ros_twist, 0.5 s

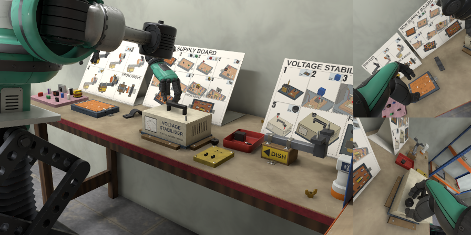R 554 -87 834, 1 0 -100, -15 -99 0, 34, tips 15 22 124, 24 72 125, 7 71 125, -10 39 65, -22 39 57. L 449 244 952, -1 0 -100, -100 1 1, 43, tips 15 -18 124, 24 -76 126, 6 -76 125, -10 -40 66, -22 -39 60. Base. Camera -419 -915 1192, 73 60 -32, 64 -77 1

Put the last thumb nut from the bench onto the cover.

right_twist: {linear: {x: -0.008, y: -0.106, z: 0.068}, angular: {x: 0.00, y: -0.01, z: 0.85}}
right_gripper: {position: 0.034}
right_thumb: {thumb_x: 0.000, thumb_y: 0.000, thumb_z: 0.000}
right_index: {index_x: 0.000, index_y: 0.000, index_z: 0.000}
right_middle: {middle_x: 0.000, middle_y: 0.000, middle_z: 0.000}
right_ring: {ring_x: 0.000, ring_y: 0.001, ring_z: 0.002}
right_little: {little_x: 0.002, little_y: 0.000, little_z: 0.003}
left_twist: {linear: {x: 0.000, y: 0.000, z: 0.000}, angular: {x: 0.00, y: 0.00, z: 0.00}}
left_gripper: {position: 0.043}
left_thumb: {thumb_x: 0.000, thumb_y: 0.000, thumb_z: 0.000}
left_index: {index_x: 0.000, index_y: 0.000, index_z: 0.000}
left_middle: {middle_x: 0.000, middle_y: 0.000, middle_z: 0.000}
left_ring: {ring_x: 0.000, ring_y: 0.000, ring_z: 0.000}
left_little: {little_x: 0.000, little_y: 0.000, little_z: 0.000}
cmd_vel: {linear: {x: 0.000, y: 0.000}, angular: {z: 0.000}}
